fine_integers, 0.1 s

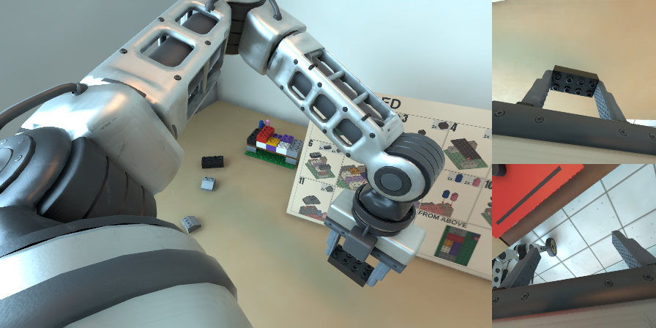R 378 -530 184, 0 0 -100, 0 -100 0, 110. L 347 129 85, 1 -1 -100, 17 -99 1, 62. Base. Head 54 40. Camera 89 69 468, 44 62 -65, 81 -58 0
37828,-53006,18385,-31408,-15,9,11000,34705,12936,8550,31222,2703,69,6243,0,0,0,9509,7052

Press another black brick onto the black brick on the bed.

37821,-53004,18383,-31417,-14,3,11000,34410,19044,9350,31391,-166,-46,5244,11,3,-3,9504,7053
